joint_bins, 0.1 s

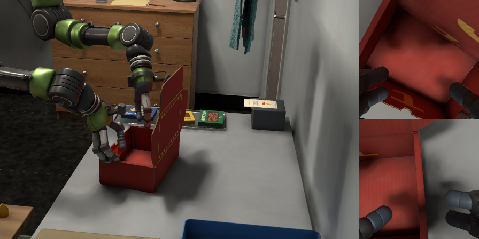R joints 7 -16 104 44 -67 70, 467 -199 875, 46 -6 -88, -13 -99 0, 53, tips 0 -36 132, 12 34 134, -12 34 134. L joints -26 7 90 33 -62 129, 509 -58 919, 9 -10 -99, 33 -94 12, 65, tips 0 42 142, 12 -41 143, -12 -41 143. Torso joints 753. Camera 769 -1384 1486, -11 92 -38, 99 14 3

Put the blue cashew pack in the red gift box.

128 128 128 128 128 128 108 128 128 128 128 128 128 128 128 128 128 128 128 128 128 128 156 128 133 130 128 123 130 128 122 130 128
